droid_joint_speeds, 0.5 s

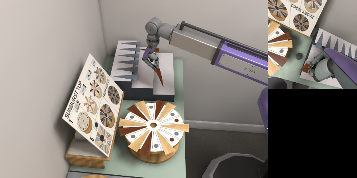R joints 21 99 188 2 -97 -4, 652 -208 268, -54 18 -82, 79 -21 -57, 0, tips 15 41 121, 24 53 121, 6 52 123, -8 29 64, -17 31 56. Torso joints 691. Base. Camera 602 826 1109, 12 -71 -69, -99 -13 -4

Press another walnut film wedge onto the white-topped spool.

[-0.34, 0.05, -0.104, -0.09, 0.13, -1.36, 1.00, 0.000, 0.000, 0.000, 0.000, 0.000, 0.000, 0.000, 0.000, 0.000, 0.000, 0.000, 0.000, 0.000, 0.000, 0.000, 0.000, 0.000, 0.000, 0.000]
